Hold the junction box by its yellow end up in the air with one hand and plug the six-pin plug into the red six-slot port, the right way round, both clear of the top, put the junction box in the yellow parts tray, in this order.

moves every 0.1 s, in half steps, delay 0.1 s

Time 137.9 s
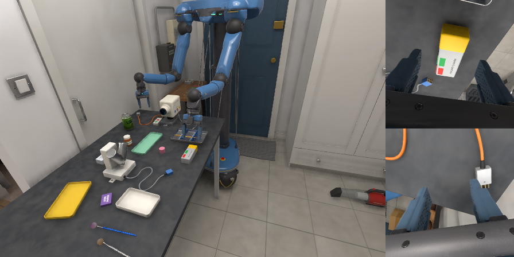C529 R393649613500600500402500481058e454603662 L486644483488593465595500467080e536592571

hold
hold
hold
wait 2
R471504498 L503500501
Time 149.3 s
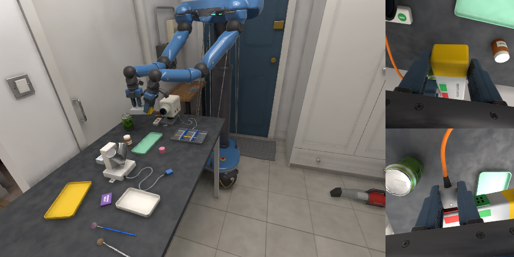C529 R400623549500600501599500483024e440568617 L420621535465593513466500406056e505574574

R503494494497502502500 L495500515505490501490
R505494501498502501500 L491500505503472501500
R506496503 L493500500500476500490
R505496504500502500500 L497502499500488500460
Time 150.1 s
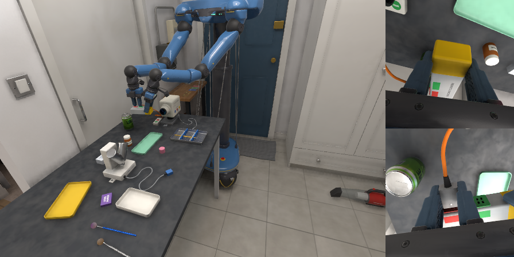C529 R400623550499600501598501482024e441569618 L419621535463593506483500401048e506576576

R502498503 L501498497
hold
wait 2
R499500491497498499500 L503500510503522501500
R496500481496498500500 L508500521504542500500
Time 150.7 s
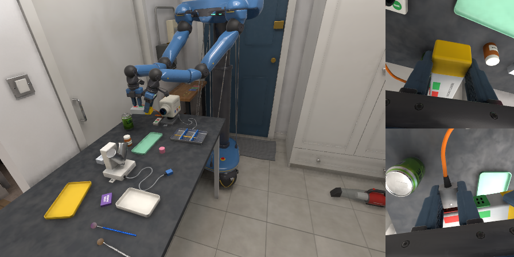C529 R400623550500600501598501482024e441570618 L419621535463593507482500402048e506576576

R494496478494500501500 L507498528504542500500
R499494482 L505500525506530499490
L502500522507520500490
L500500521505512501490
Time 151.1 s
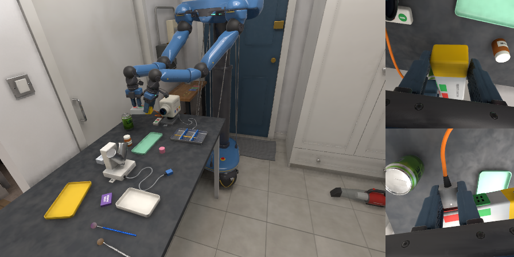C529 R399623549500600501599500484024e440568617 L420621536466593513466501406056e505574574

R503494494497502502500 L496500514503490501490
R504494502500502500500 L491500505502470499490
R506496506 L493502500500476500490
R504498507500502500500 L496500498500490500490
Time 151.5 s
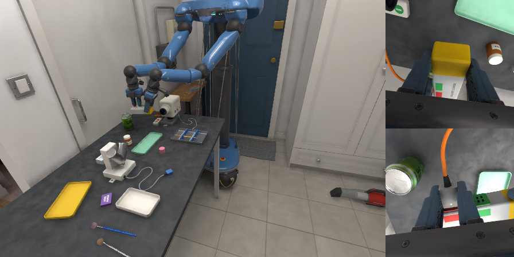C529 R400623549500600501599501483024e441568617 L419621535464593507481500402050e506576576

L498500497500496500490
R500498504 L499498494501496502490
L500498496501496502490
L500498496498498501500
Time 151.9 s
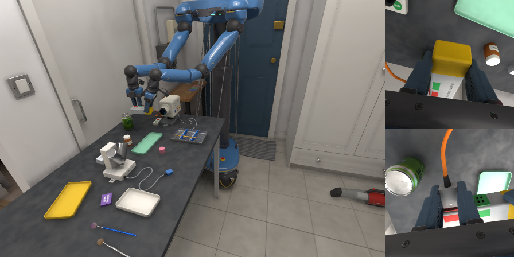C529 R400623549499600501598501482024e441569618 L419621535463593507483501401048e506576576

hold
L500498496
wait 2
L501498497
R501498502501498497516 L501498497498498501500
hold
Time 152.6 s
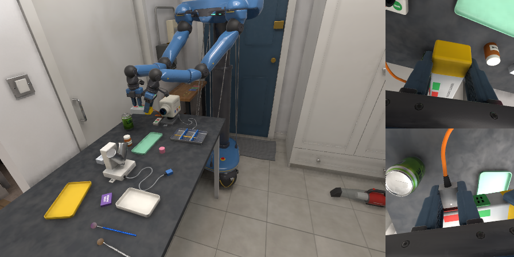C529 R400623550499600501598501482024e441569618 L419621535463593507483501402048e506576576

R501498502 L499498498
L500498500500500500500
hold
L500498500501500502500
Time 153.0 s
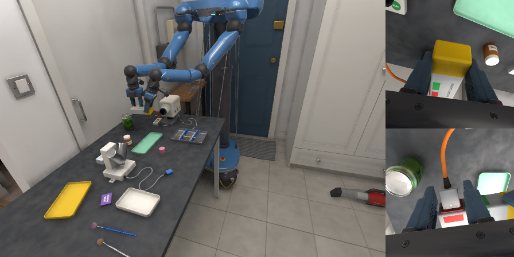C529 R400623550500600501599500483040e441569618 L419621535464593506483500401048e506576576

R501496502
R502482508 L501498502
R505468520500502500511
R515474545497504499500
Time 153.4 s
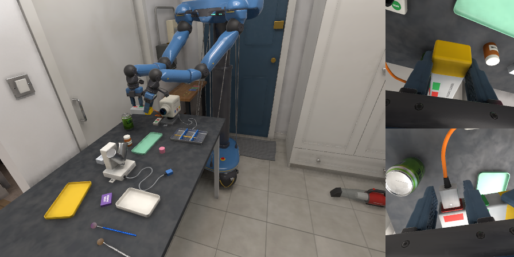C529 R400621550500600501599500483040e441570618 L419621535463593507483500401048e506576576

R527494570494504497523 L498494497499500503500
R537526578492504495500 L481484472488496512500
R540552572491506493521 L464474447477492520500
R537570550498508489500 L457470435475492524500
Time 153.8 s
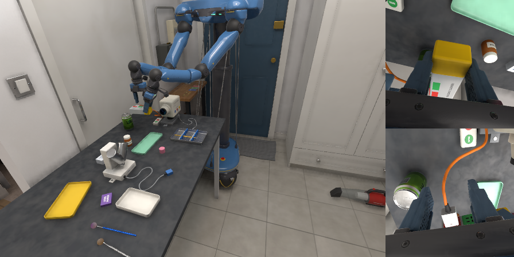C529 R406621565502600496598497480065e447588634 L416619531458591500485493401048e506575575

R532578527508506486500 L458470432473492525500
R528578509506504487500 L457468430472490528500
R525574499501504490500 L459470434474492527500
R520564498499504494500 L475478461484496516500
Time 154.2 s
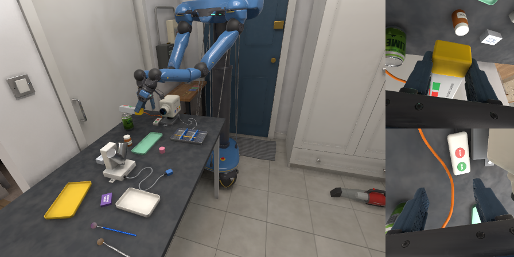C529 R412636570510599497596490476066e450591638 L407614518444581482493474404048e505574574

R515550498498504497500 L493490488
R509528499
hold
hold
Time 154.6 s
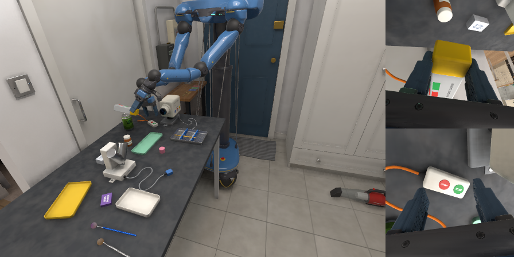C529 R416648570513599497595486473066e451593639 L404612513439576476497467406048e504572573

hold
hold
R501498502
R501500502498488501497
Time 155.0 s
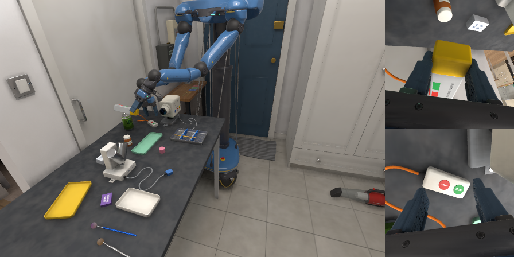C529 R416647570513599496595486473066e451593639 L404612513439576476497467406048e505573573

R497506499498468504500
R496510498496450509500
R494512497495438512500
R494514497497432511496
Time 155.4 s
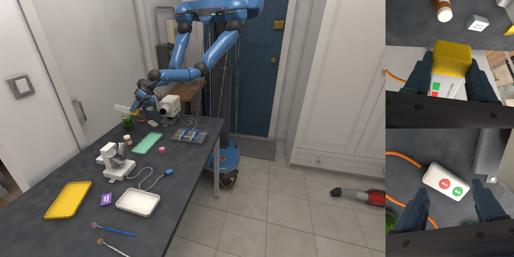C529 R415649569510599497600490502063e451593639 L404612513439576476497467406048e505572573

R494514497497428511500
R495516499499430510497
R495522499501436509500
R496528498500454507500
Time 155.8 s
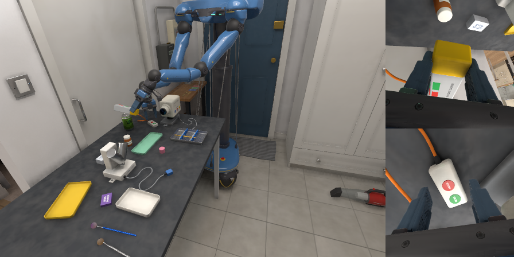C529 R413653569503600500585498552056e452593638 L404612513439576476497467406048e505572573

R497536499500478504500
R500540500
R500534500
R501522502498500501460
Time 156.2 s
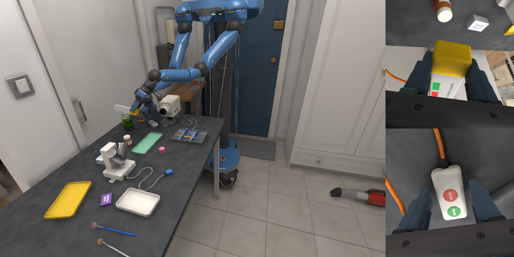C529 R413661568500600501576499565056e453592637 L404612513439576476497467406048e505572573

R501508502498500501460
R500502500500500500460
R500498500
hold
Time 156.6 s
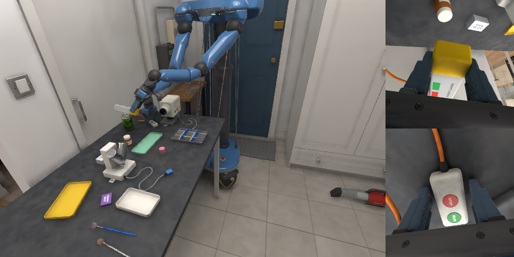C529 R413664568500600500576500565048e453592637 L404612513439576476497467406048e505572573

R501500502500500500460
hold
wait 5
R497476502
R492452502
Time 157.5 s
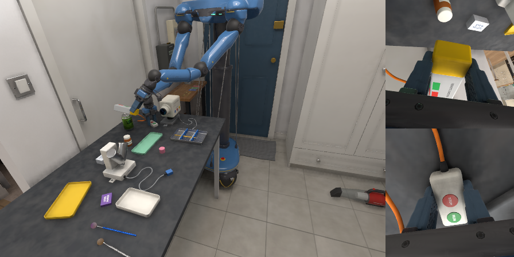C529 R413663569500600500576500565039e453592637 L404612513439576476497467406048e505572573

R490428503497494502500
R491412505491488505500 L504492500
R493396504485478511500 L526474494497500499500
R496386500482470513500 L553452483496502498500
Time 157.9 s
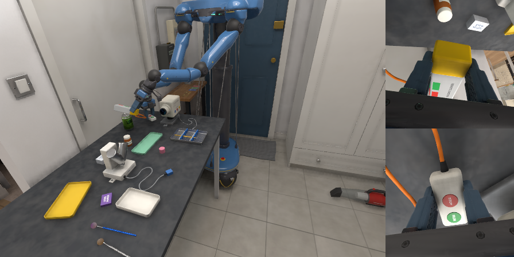C529 R411649569498600497573504568039e453594640 L404611513439576476497467406048e505573573

R497384499480468517500 L575434477495504496500
R497382499479466519500 L590428472494506494500
R500384500481464523500 L603438474493506492500
R505386501482460525500 L612454478493506492500
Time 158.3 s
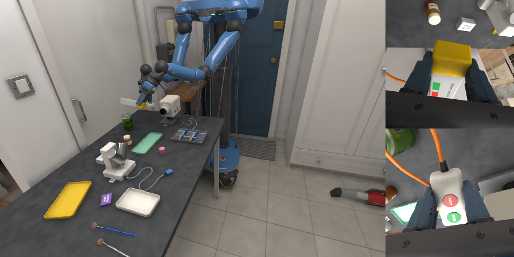C529 R410623569488597480553523581039e455597644 L419598508441577475493464407048e512578572

R523400500483454526500 L620474483494506494500
R541418499485448530500 L622490486494504494500
R559440498487444533500 L626498489493504492500
R568458497490442534500 L627500491493506492500
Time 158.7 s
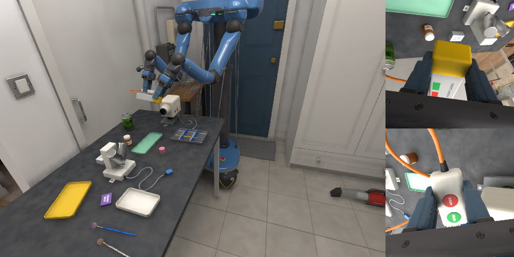C529 R415602569479590462516542589039e458599646 L445592504444578473487459409048e524587571

R573470499491444536500 L628502492493506492500
R576476499491446536500 L625504492493506492500
R576478499492446537500 L625504492496506493500
R575478498491448540500 L622502491496504493500
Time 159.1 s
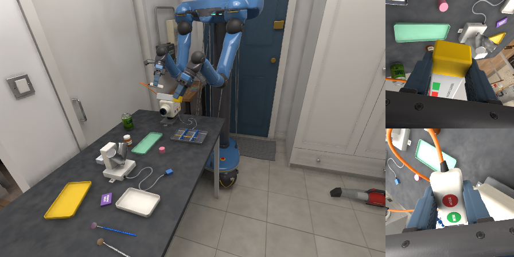C529 R431594569476580446466545582039e467603653 L472592502447580471481455412048e537594573

R566480498493458539500 L609502492494504494500
R553484499495468531500 L588502495494504494500
R531492501497480518500 L551502496
R507498500
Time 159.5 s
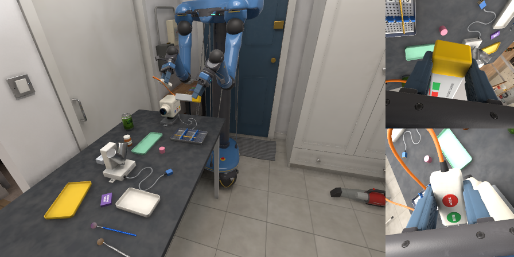C529 R445590569475570434430534563039e474606661 L496593500450581469476453415048e548598575

L500500500
hold
hold
hold
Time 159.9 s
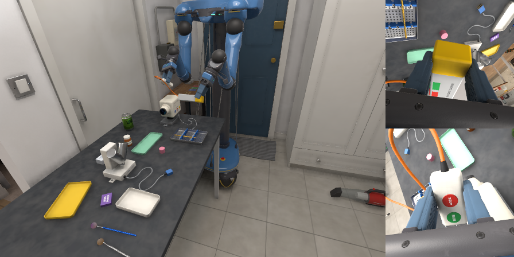C529 R446590569475569433427532560039e474607662 L498593500450581469476453415048e548598575

R504498502
R504498502 L503498501
R501498502
hold
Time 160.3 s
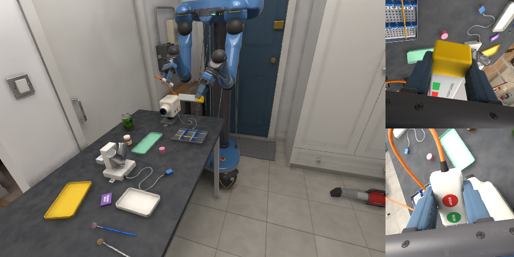C529 R446590569475569433427532560039e474607662 L498593500450581469476453415048e549598575

hold
hold
B499501499
B498504496
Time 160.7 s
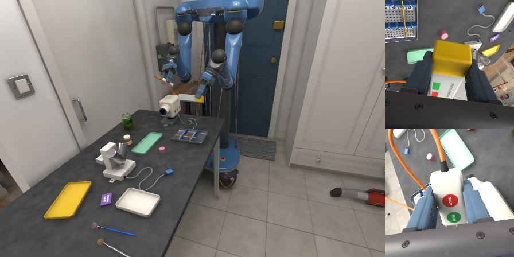C529 R446590569475569433427532560039e474607662 L498593500450581469476453415048e549598575

B496509492
B494514487
B492519483
B491523479
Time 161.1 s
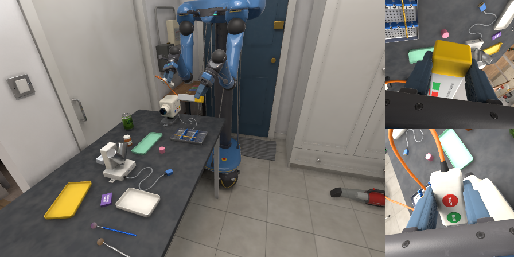C529 R448590570473569433429533563039e478607663 L498593500449581471473453416048e550598574

B489527475
B487531471
B486535467
B485538464
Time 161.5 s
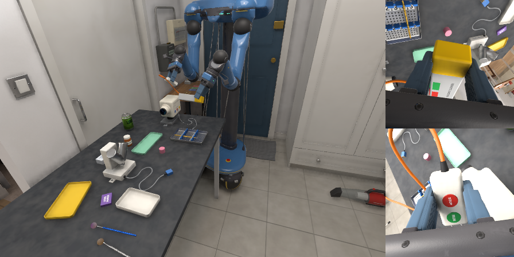C529 R454590574468569436434532568039e490607663 L498593500447581475467453418048e556598569

B484541462
B483543460
B483546458
B482547456
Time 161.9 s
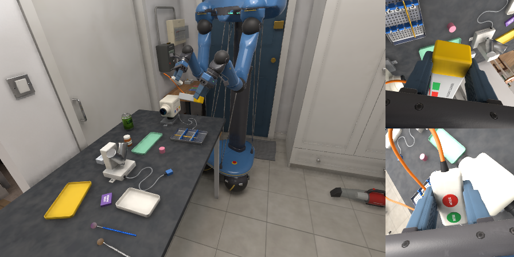C529 R464590578459569441444532577039e514607662 L497593499444581482456453424048e564598559

B481548455
B481549455
B481550454
B481549454
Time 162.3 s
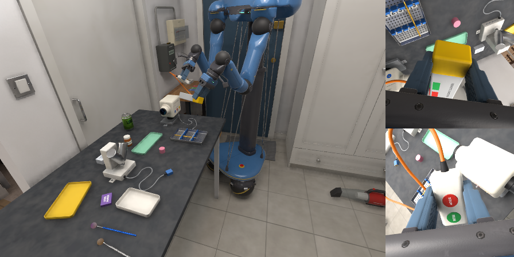C529 R473590581452569446454532583039e530607659 L496593498442581489447453430048e570598551

B482547456
B482546457
L499500502 B482545458
B483543460
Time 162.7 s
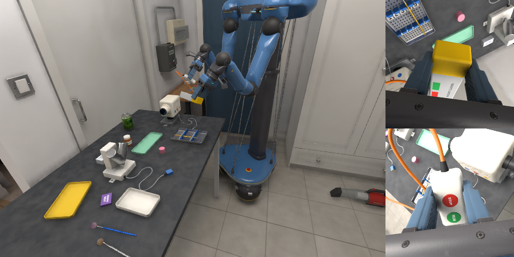C529 R483590583445569453466532588039e551607652 L495593498442581498438453438048e575598540

B485540463
B485537466
B486534469
B488530472
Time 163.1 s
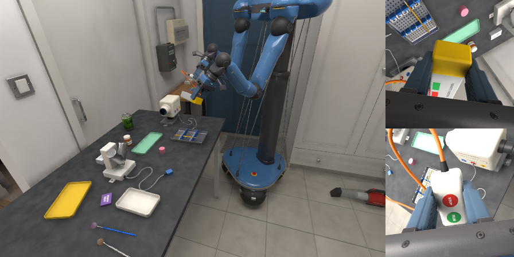C529 R493590583440569460476532592039e568607644 L495593497442581504431453445048e579598530

B490526476
B491521480
B493516484
B495512488
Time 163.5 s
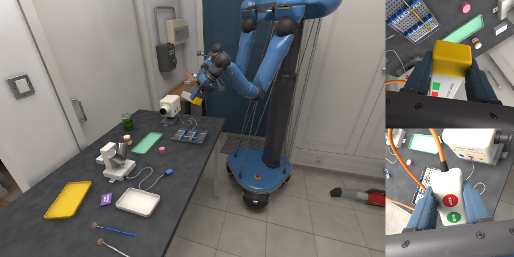C529 R498590583438569464483532593039e578607638 L494593497442581508427453450048e580598523

B497508493
hold
B500503498
B502507497
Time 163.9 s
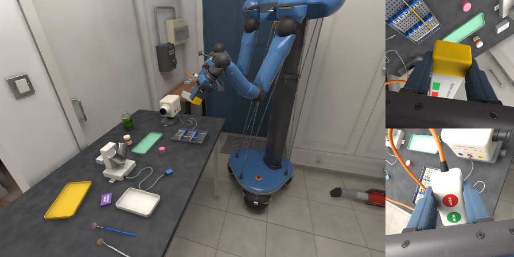C529 R499590583437569465484532593039e581607636 L494593497442581509426453451048e581598521

B504512495
B505516493
B507522490
B509527488
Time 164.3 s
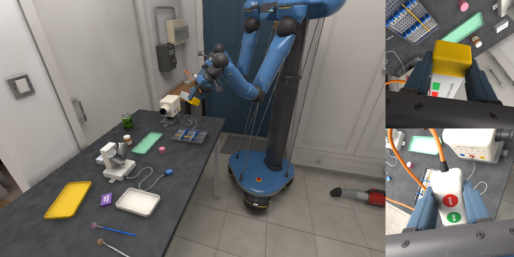C529 R498590580436569466486533593039e581607631 L491593494442581510425453453048e579598517

B510531487
B511534485
B513539483
B514543481
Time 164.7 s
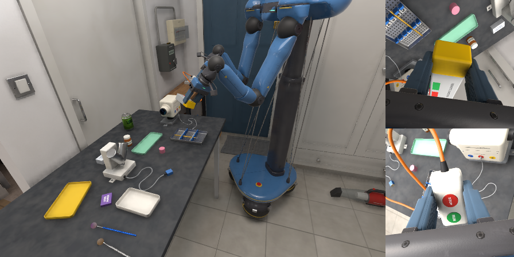C529 R496590570435569469490532594039e581607619 L485593485443581513423453456048e574598505

B515546479
B516550477
B518554476
B519557475
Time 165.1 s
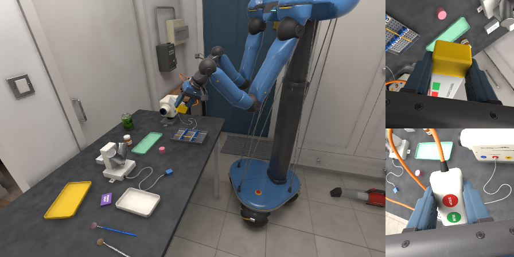C529 R491590557433569474496533595039e579607601 L475593472444581516421453461048e565598487

B520559474
B521561472
B522563471
B522565471
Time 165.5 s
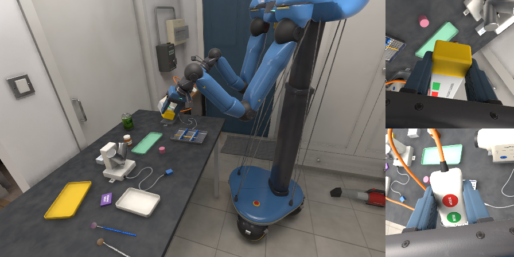C529 R483590538431569480505532594039e574607571 L458593456446581522417453469048e548598460

B522567470
B523568470
B524569469
B524570469
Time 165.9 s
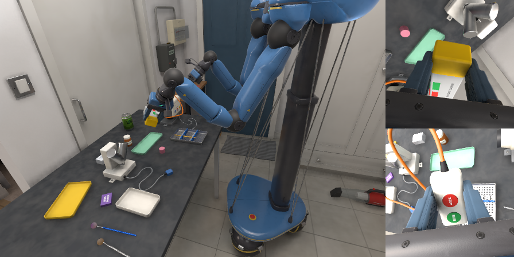C529 R474589523429569486513532594039e569607552 L443593443448581526415453476048e536598442

B523570469
B523569469
B524568469
B523568470
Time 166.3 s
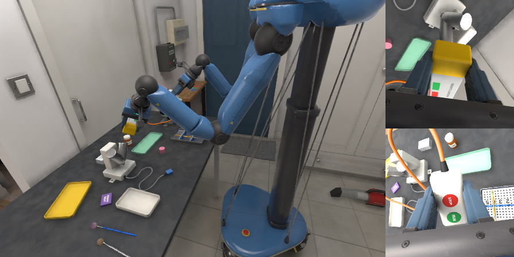C529 R461590504428569494523532592039e557607519 L422593427451581532413453485048e511598414

B522567470
B522564471
B522563472
B520561473
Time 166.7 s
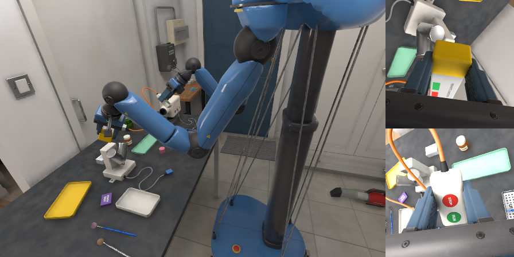C529 R450590491428569499530532590039e549607501 L405593418453581536412453492048e495598400

B519558474
B519555475
B518552477
B516549478
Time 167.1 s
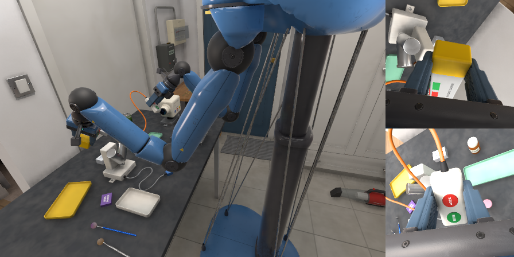C529 R438590479428569505537532587039e537607481 L387593409456581539412453499048e475598384

B515545480
B514542481
B512538483
B510533485
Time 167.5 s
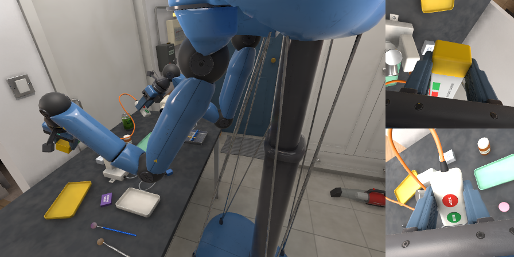C529 R427590469429570510543532584039e524607463 L371593404459581542412453505048e455598371

B509529487
B508525489
B506520491
B505515494
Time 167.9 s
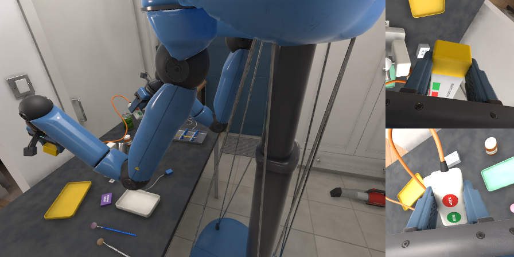C529 R422590465429569512546532583039e519607456 L364593401461581543412453508048e448598366

B503510496
B502505498
hold
hold
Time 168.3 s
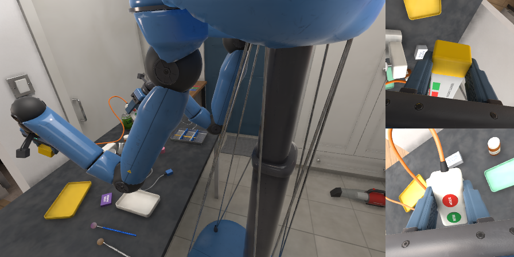C529 R419590463429570513547532582039e517607453 L361593400461581544412453509048e444598364

hold
hold
hold
R528522490500498489500 L502526489500498494500
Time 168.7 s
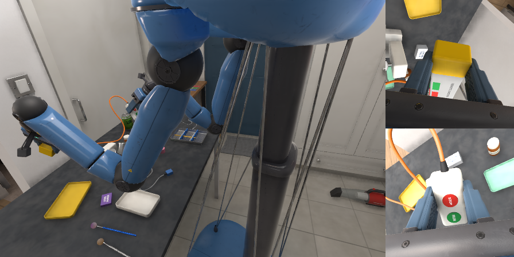C529 R420590464429569513547532582039e517607453 L362593401461581544412453509048e444598364

R561548482500494477500 L502556478499496485500
R585566475501492468500 L504574471499496481500
R596576471501490463500 L505584468499496479500
R596584471501490461500 L502588471498494477500
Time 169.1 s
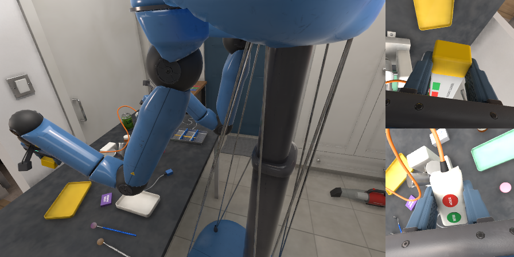C529 R434601459443581510548523585039e524608452 L362606396469585542407463507048e446599362

R585588475498488460500 L497586480498494477500
R561592482498488460500 L490580489499494479500
R539596490497490463500 L482574498497494480500
R518592496496490467500 L476568505498494482500
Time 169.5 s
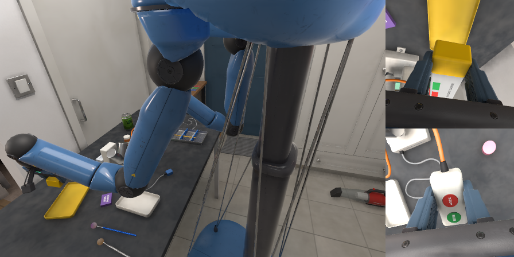C529 R450621455468594506545510589039e535609451 L361625392483590540402480503048e446599361

R504586499496490472500 L476562511498494484500
R496584501497492474500 L477558513496496484500
R496582501497492475500 L477554513496496484500
R496570501497494480500 L479546512500496487500
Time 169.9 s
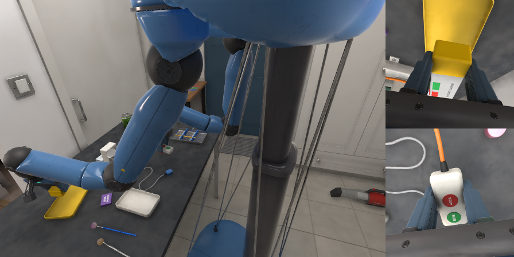C529 R451641455490599502540502591039e533609451 L355640394494593537400494500048e439595362

R496554501498494484500 L483538511498496490500
R498530501498496490500 L491520505
hold
hold
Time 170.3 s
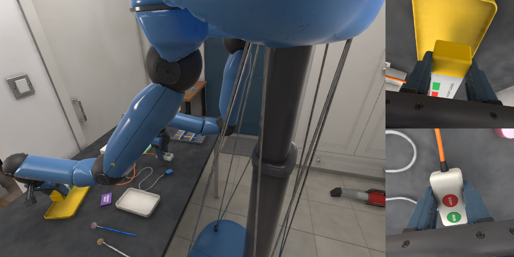C529 R450651455500600500537500593039e528608452 L352647396499593536400500498048e432590364

L502496499
R502498499 L500498500
hold
hold
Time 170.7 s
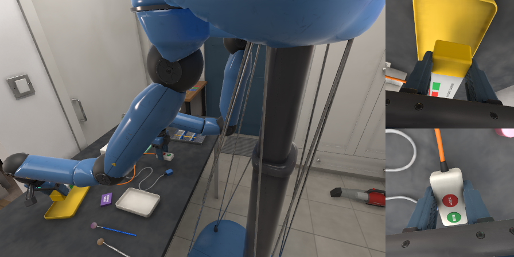C529 R450651455500600500537500593039e528608452 L352647396499593536400500498048e432590364

R498500501
hold
hold
hold
R497524503500498500500 L498524501502500499500
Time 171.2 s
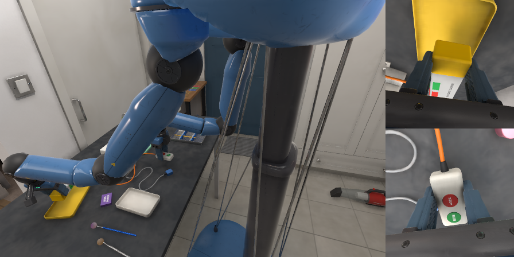C529 R450651455500600500537500593039e528608452 L352647396499593536400500498048e432590364

R493546505 L495546504
R492546503500498500500 L495544504
R496534501 L498534501500500500500
R500526500 L500526500
